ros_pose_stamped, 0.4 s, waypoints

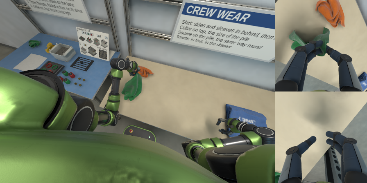R 347 -553 953, 0 0 -100, -85 -53 0, 26, tips 0 -22 146, 12 21 147, -12 21 146. L 557 186 1067, 31 -5 -95, 58 -78 23, 0, tips 0 10 144, 12 -3 146, -12 -2 145. Base. Head 17 63. Camera 93 17 1690, 43 14 -89, 30 -96 0
right_pose: {position: {x: 0.3468, y: -0.5529, z: 0.9528}, orientation: {x: -0.874, y: 0.485, z: -0.002, w: 0.000}}
right_gripper: {position: 0.0255}
right_thumb: {thumb_x: 0.0000, thumb_y: -0.0219, thumb_z: 0.1455}
right_index: {index_x: 0.0115, index_y: 0.0207, index_z: 0.1465}
right_middle: {middle_x: -0.0115, middle_y: 0.0208, middle_z: 0.1465}
left_pose: {position: {x: 0.5574, y: 0.1861, z: 1.0670}, orientation: {x: 0.934, y: 0.320, z: 0.141, w: 0.076}}
left_gripper: {position: 0.0000}
left_thumb: {thumb_x: 0.0000, thumb_y: 0.0103, thumb_z: 0.1439}
left_index: {index_x: 0.0115, index_y: -0.0029, index_z: 0.1457}
left_middle: {middle_x: -0.0115, middle_y: -0.0019, middle_z: 0.1455}
base: {forward: 0.0000, left: 0.0000, turn_left: 0.000}
head: {pan: 0.300, tilt: 1.098}

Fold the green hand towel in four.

right_pose: {position: {x: 0.3469, y: -0.5527, z: 0.9529}, orientation: {x: -0.874, y: 0.485, z: -0.002, w: 0.000}}
right_gripper: {position: 0.0253}
right_thumb: {thumb_x: 0.0000, thumb_y: -0.0223, thumb_z: 0.1455}
right_index: {index_x: 0.0115, index_y: 0.0211, index_z: 0.1464}
right_middle: {middle_x: -0.0115, middle_y: 0.0213, middle_z: 0.1463}
left_pose: {position: {x: 0.5685, y: 0.1497, z: 1.1212}, orientation: {x: 0.930, y: 0.290, z: 0.200, w: 0.108}}
left_thumb: {thumb_x: 0.0000, thumb_y: -0.0208, thumb_z: 0.1233}
left_index: {index_x: 0.0115, index_y: 0.0214, index_z: 0.1307}
left_middle: {middle_x: -0.0115, middle_y: 0.0218, middle_z: 0.1308}
base: {forward: 0.0001, left: -0.0002, turn_left: 0.000}
